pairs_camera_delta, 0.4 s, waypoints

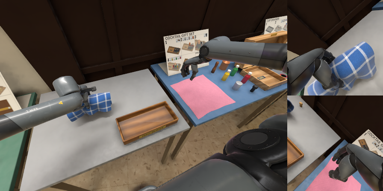R 259 -112 715, 5 77 64, -56 -51 65, 31, tips 17 23 124, 26 70 124, 6 70 124, -15 70 121. L -308 31 676, 2 70 71, 34 66 -67, 54, tips 16 -7 124, 26 -78 125, 6 -78 125, -15 -78 121. Base. Camera 646, 0 -67 -74

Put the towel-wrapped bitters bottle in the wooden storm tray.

R: position x=+1 y=+0 z=-1 rotation rx=+0.1 ry=+0.0 rz=+0.0 grip=+1 thumb thumb_x=+0 thumb_y=-1 thumb_z=+0 index index_x=+0 index_y=+1 index_z=+0 middle middle_x=+0 middle_y=+0 middle_z=+0 ring ring_x=+0 ring_y=+0 ring_z=+0 | L: position x=+82 y=-8 z=-36 rotation rx=+10.4 ry=-3.4 rz=+2.1 grip=-15 thumb thumb_x=+3 thumb_y=-38 thumb_z=-7 index index_x=-2 index_y=+20 index_z=-4 middle middle_x=+0 middle_y=+14 middle_z=-4 ring ring_x=+0 ring_y=+5 ring_z=-1 | base forward=+0 left=+0 turn_left=+0.0
